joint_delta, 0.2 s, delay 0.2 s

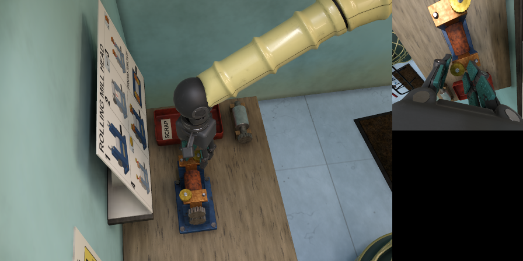R joints 163 29 -10 94 -26 -65 139, 680 -553 201, 0 0 -100, 54 -84 0, 37. Torso joints 415. Camera 898 -49 1143, -22 -51 -84, -89 45 -4

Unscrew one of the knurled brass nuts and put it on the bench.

R496480480500528509536477
